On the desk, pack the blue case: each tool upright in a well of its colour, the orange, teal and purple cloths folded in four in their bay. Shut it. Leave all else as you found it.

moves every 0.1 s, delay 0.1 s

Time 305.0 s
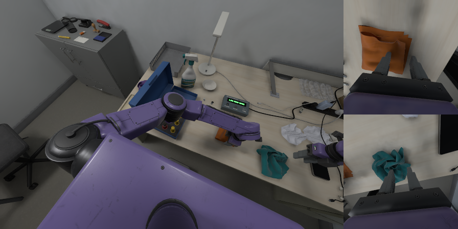C563 R656649267500600500589500455034e628576190 L584672297505599511456512411052e502596307 E525562

L500508500
hold
hold
hold
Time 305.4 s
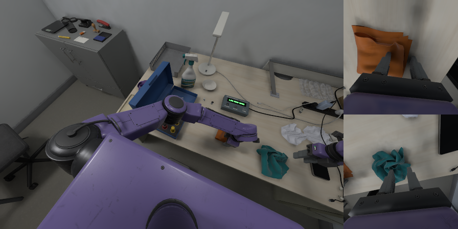C563 R656649267500600500589500455034e628576190 L584676296506599511455512411052e502598305 E525562

L500500500501500500494
L500500501
L501500503502500499493
L502500504502500499500
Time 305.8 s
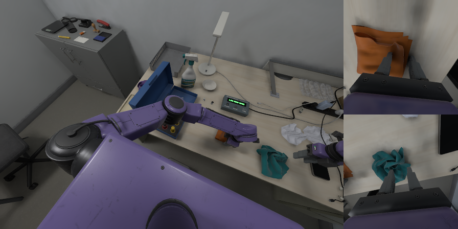C563 R656649267500600500589500455034e628576190 L585676297506599511455513411038e502598305 E525562

L502500505503500498494
L502500505504500498500
L502500505504500498493
L502500505505500498500
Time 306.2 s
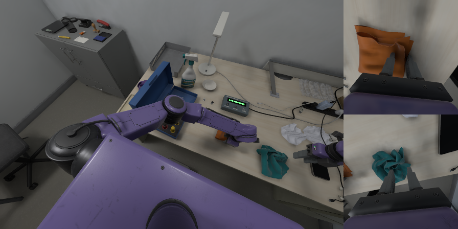C563 R656649267500600500589500455034e628576190 L585676298507599515456517412025e502598305 E525562

L502500504505500497494
L503500505507500496500
L502500505507500496493
L502500505
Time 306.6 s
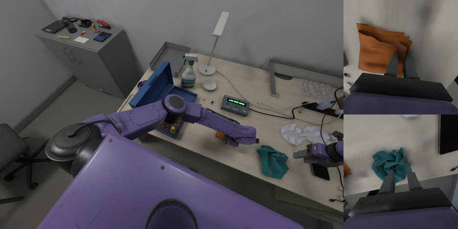C563 R656649267500600500589500455034e628576190 L586676300511597521456523413013e502597306 E525562

L502499504503500499500
hold
L501499502
hold
